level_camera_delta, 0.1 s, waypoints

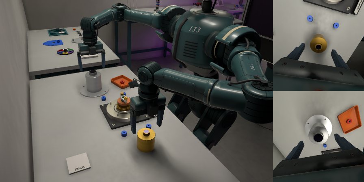R -214 456 1003, 0 100 -1, 91 0 41, 104. L 48 496 593, 0 100 0, 91 0 40, 90. Base. Camera 593, 1 51 86, 100 -2 0

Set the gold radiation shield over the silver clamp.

R499500500501502500500 L500519500 B500500500
